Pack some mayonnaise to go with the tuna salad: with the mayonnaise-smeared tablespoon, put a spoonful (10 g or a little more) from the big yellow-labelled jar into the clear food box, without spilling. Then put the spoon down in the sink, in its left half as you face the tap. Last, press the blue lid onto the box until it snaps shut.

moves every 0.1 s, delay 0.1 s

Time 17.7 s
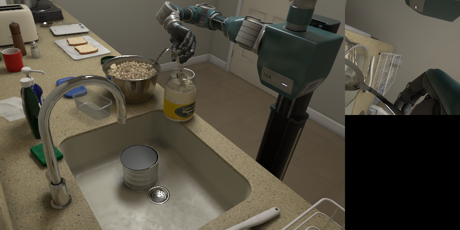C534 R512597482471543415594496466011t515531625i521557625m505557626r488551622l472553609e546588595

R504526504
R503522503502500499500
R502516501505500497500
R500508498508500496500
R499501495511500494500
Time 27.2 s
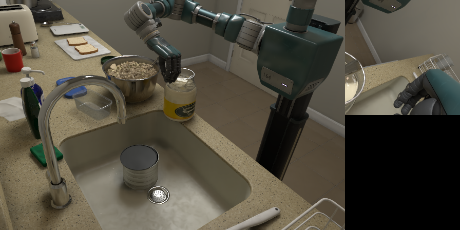C534 R504607468505598480590487458028t515525627i522571629m504566628r489541611l475547606e509570559

Rt501466498i501533496m502538498r501497457l505490458
Rt500478496i500520496r500505476l500500468
Rt499488497m501514497r500504493l499504483
Rl500501495
Rr500500498l500500498
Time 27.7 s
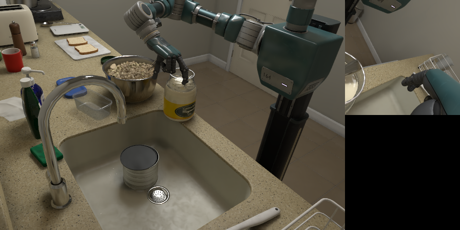C534 R504607468505598480590487458096t515488623i523605625m506606626r491539569l480539562e509570559

Rl500500498
Rt500501501i500497501m500498500r499502497l499501498
R503499501501501500500t500507502i500491501m500493500
R506498502502502501500t500512502i500487501m500488500
R509496505504504503500t500514501i501488500m500489500
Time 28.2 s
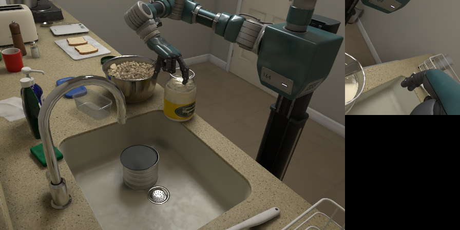C534 R505607468504598481589488456090t515493624i523596626m506600626r490540566l478539560e510570559

R512494508506506504500i501490500m500489500
R515493510507507505500i500490500m500489500
R516493511508507505500t500504499i500489500m500488500
R516493511508507505500t500509500i500490500m500488500
R515494511508507505500t500511500i500489500m500488500
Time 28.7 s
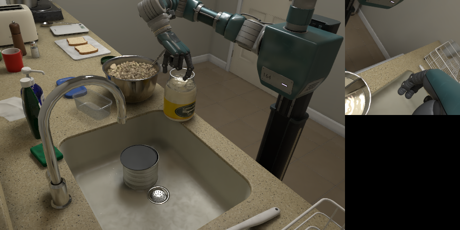C534 R511604474494600493584501445060t515506625i524580626m506582626r490540566l478539560e513568564

R516496512508507504500t500510500i500489500m500487500
R516497512507507504500t500509500i500494500m500494500
R516499512507506504500t500510500i500496500m500494500
R516502512506505503500t500500499i500498499m500498499
R516503512506505503500t501504499i500496499m500495499r500500499l501500498e508499510
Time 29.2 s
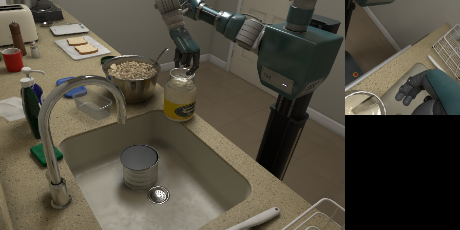C534 R518603481487599507576515437034t515520625i524569626m506570626r490540566l478539560e516568569

R516503512506505504500t500503500i500499500m500499500r501500500l501500500
R514503510505505503500t500504500i500499500m500499500
R512504508504504502500t500507499i500498500m500498499r500500498l500500499
R508505505503502502500t500502500i500501500m500501500r500500501l500500501
R505505503
